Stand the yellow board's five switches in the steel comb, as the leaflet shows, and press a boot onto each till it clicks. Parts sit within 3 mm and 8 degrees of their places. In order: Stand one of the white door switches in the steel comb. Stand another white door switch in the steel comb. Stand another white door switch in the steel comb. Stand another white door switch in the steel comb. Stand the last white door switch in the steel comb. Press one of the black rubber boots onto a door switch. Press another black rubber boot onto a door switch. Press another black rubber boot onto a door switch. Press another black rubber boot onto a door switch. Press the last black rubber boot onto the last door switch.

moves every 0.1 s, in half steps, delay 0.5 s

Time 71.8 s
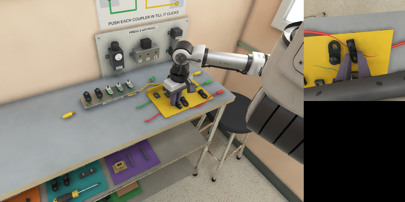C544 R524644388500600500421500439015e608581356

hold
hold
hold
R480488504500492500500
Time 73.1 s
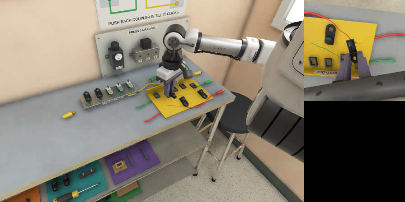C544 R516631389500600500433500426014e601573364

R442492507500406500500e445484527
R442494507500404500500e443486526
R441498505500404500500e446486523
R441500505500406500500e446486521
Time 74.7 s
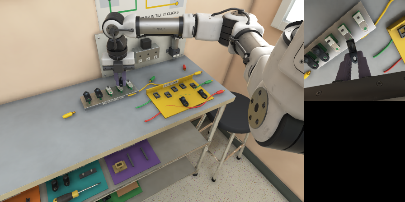C544 R469625393500600501599500511014e557562382

hold
R500500500
hold
R498504501
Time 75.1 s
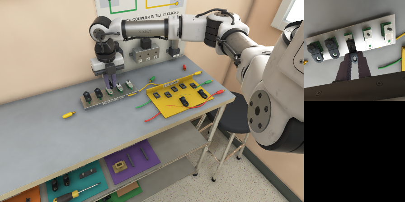C544 R458628394500600501588500547014e547563383

R499514502
R499520502500502500500
R501518502
R500514500
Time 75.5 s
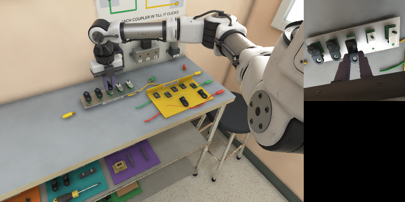C544 R457631394500600500587500550019e546564382

R500514500
R499512498
hold
R500502500
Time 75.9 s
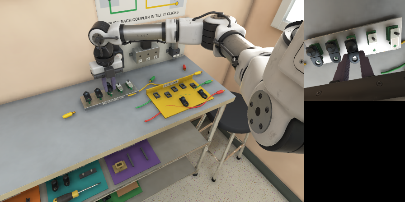C544 R457632395500600501587500550022e546565382

hold
hold
R500512500
R500522500
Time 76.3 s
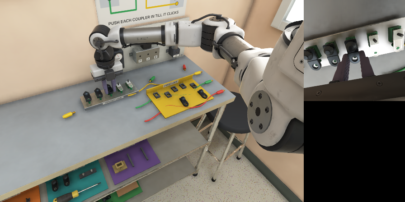C544 R457635395500600501587500549022e546566382

R500530500
R500534500
R502534499
R500532500
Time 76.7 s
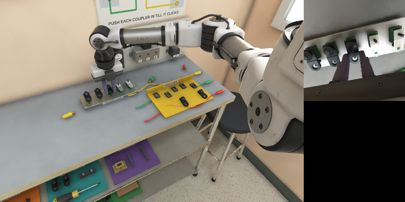C544 R457636395500600501587500549023e546566382

R500518500
R500504500e504508499
R500502500e504506499
R500500500
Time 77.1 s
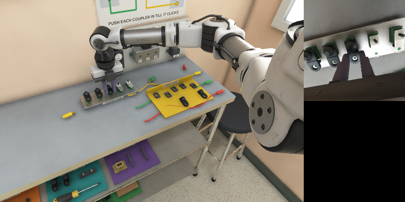C544 R457636395499600501587500549023e545566382

hold
hold
R500502500500500500510
R500502500501500502507
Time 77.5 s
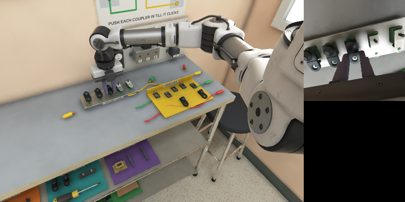C544 R457636395499600501587500549023e546567382

hold
R500502500500500500500
hold
hold
R500494500
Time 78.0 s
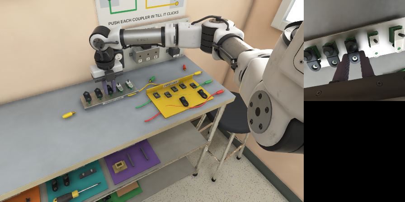C544 R457636395500600501587500549023e546567382

R500470500
R506446500
R537444497
R572458495500502500500
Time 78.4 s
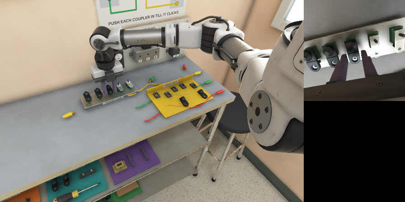C544 R457637395499600501587500549030e546567382

R606468493500506500500
R625472492498508501500
R635478491498508499500e631492471
R639484489498510499500e630500461
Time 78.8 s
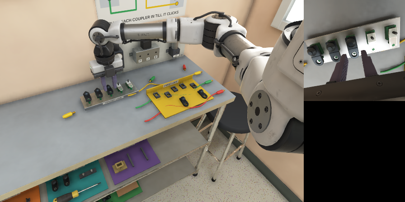C544 R457631395499600501587500549030e547564382

R639494489499510498500
R641502489499510498500
R639512489500510500500
R637524490498510501500
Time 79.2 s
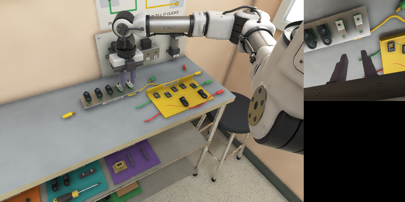C544 R479623393499600501589501546030e566560381

R620540491498510501500
R600552493
R567556494499504498500e544524453
R541550496e523524472
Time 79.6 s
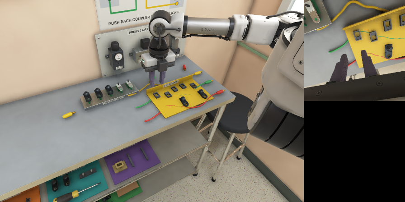C544 R504622392499600501591500540030e592559372

R518532499e511518486
hold
hold
hold
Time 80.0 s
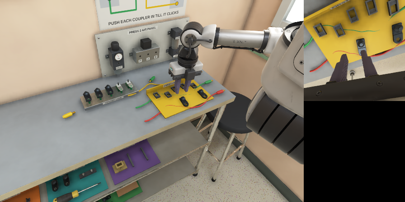C544 R530630390499600500594501535030e613561357

hold
R499518502
R497534503
R498540501
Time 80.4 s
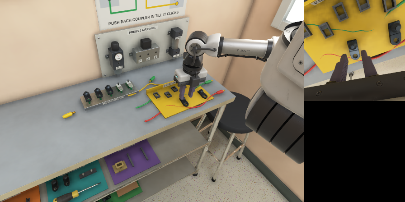C544 R534636390499600500594500534030e616565353

R500532500
R500520500
R500510500
hold
hold
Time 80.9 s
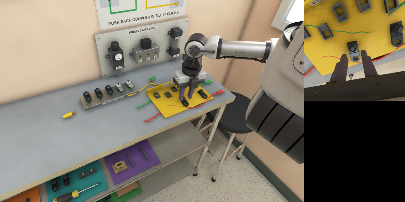C544 R534639390500600500594500534030e615566353

R500500500500502500470
hold
R500500500500500500500
hold
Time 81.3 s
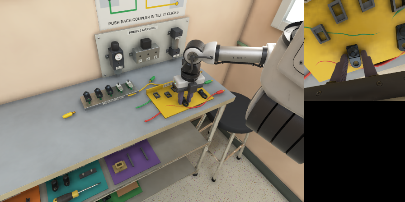C544 R534644390500600500594500534030e615568353

hold
hold
R500494500
R500484500
R500468500
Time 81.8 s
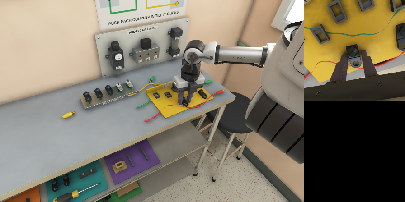C544 R534644390500600500594500533030e615568353

R500456500
R500460500
R500478500
hold
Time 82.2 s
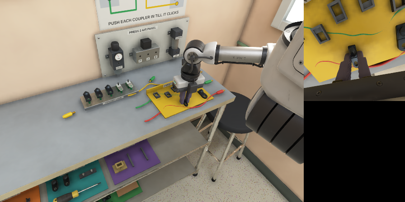C544 R534643390500600500594500533014e615568353

R500500500
hold
R496498501e500506500
R476486505e486506515
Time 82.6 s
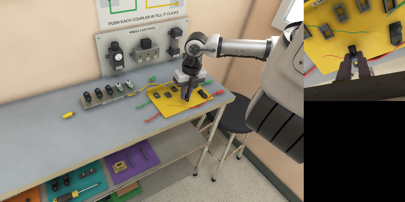C544 R534637391500600501594500534014e616564354

R453472510500498500500e467496535
R425462514500496500500
R408458520500494500500
R388460523500492500500
R378468524502490499500
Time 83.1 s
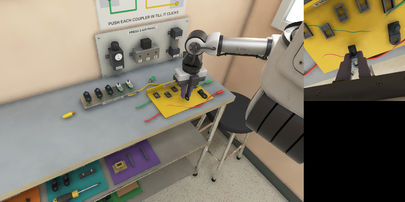C544 R534635390500600500594500533014e616564354

R372480524502488499500
R372492524501488502500e385502556
R370500527501488502500e382508546
R374506525501490502500e377512537
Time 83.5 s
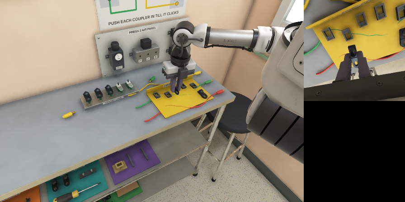C544 R523629392500600500594500535014e606562363

R384514523502490499500
R399520520502492501500
R429530515
R457536511501498502500
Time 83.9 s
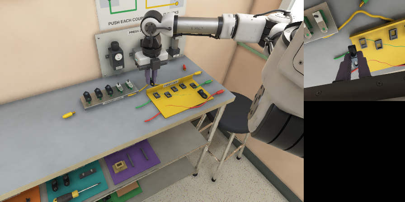C544 R495624398500600500590500543014e583560377

R481526506
hold
R501500502
hold
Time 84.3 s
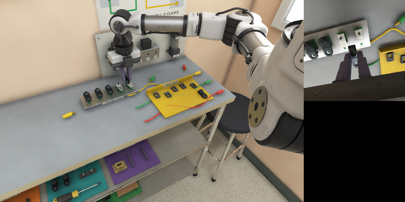C544 R471626402500600501587500549014e559562382

hold
hold
R500510500
R500518500
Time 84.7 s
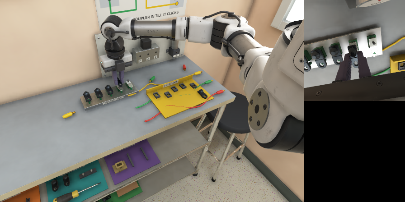C544 R465631403499600501587500550016e553564382

R500522500
R500518500
R500516500
R500514500
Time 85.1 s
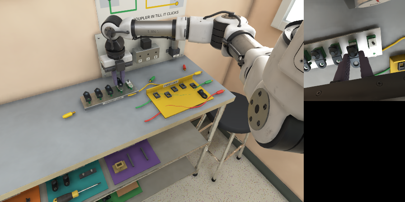C544 R465631403499600501587500550020e553564382

hold
R500504500
hold
hold
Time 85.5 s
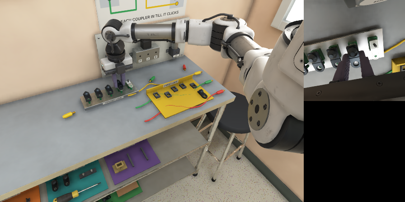C544 R465634403499600501587500550022e553566382

R500512500
R500522500
R500530500
R500536500
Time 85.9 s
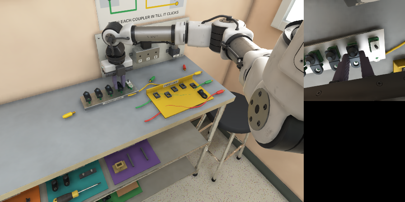C544 R465636403499600501587500550022e553567382

R502536499
R500532500
R500518500499500498500
R500504500
R500502500
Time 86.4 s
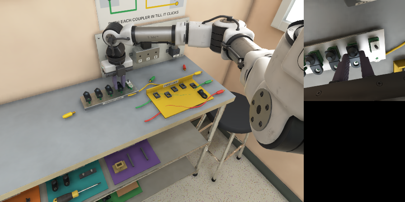C544 R465636403499600501587501550023e553567382

hold
R500502500
hold
hold
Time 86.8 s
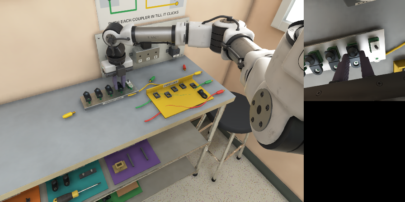C544 R465636403499600501587501550023e553567382

R500502500500500500510
R500502500500500500507
hold
hold
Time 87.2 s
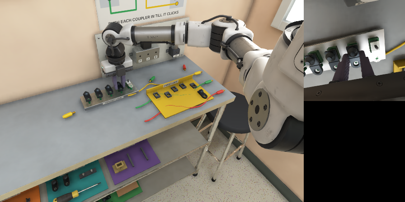C544 R465636403499600501587500549023e553567382

R500500500
hold
R500484500
R500456500
R519444501
R554454498e553482496
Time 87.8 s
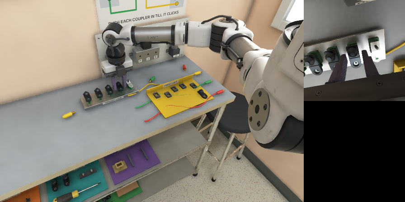C544 R465637403499600501587500549033e553567382

R590468500500502500500e589488490
R615472499e609490480
R629476499498504499500
R635478499498504499500
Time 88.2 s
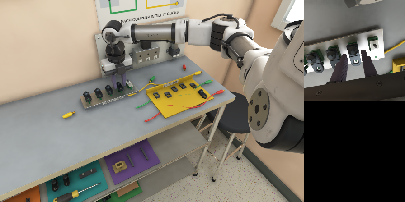C544 R465635403499600501587500549030e553565382

R637486498499506498500
R637492498500504500500
R637500498500504500500e610498435
R640504500498504501500e605502426
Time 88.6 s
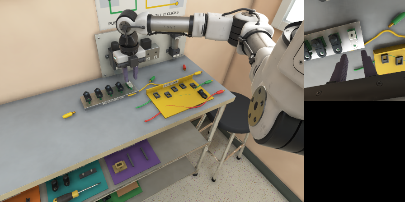C544 R481625403499600501587500549030e569561381

R637512498498506499500e594506424
R635518499e585504420
R625534498499504498500
R611544500
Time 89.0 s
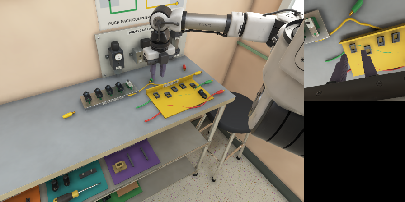C544 R508622403499600501589500546030e593558371

R583554498
R554552498
R529538500
R513520500
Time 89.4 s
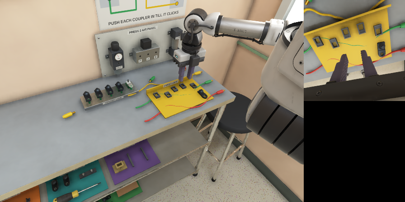C544 R536624403499600500590500543030e614560356

hold
hold
hold
R498516501500502500500
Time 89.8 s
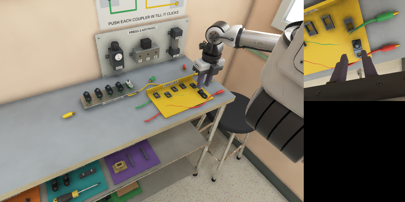C544 R554633403500600500591500542030e623563345

R498532499
R499538498
R500530500
R500520500e499514498
R500510500e499512498
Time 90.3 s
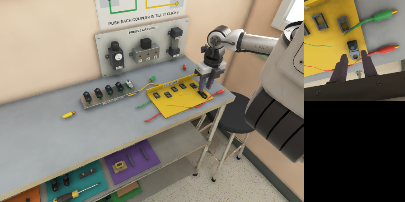C544 R556636403500600500591500542030e623564344

hold
hold
R500500500500500500470
hold
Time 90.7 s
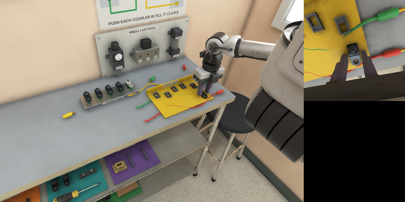C544 R556642403500600500591500541030e622567345

hold
hold
R500498500
R500488500
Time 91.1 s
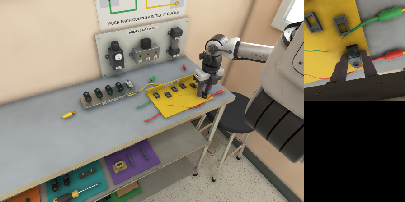C544 R556644403500600500591500541030e622568344

R500476500
R500462500
R500456500
R501468502
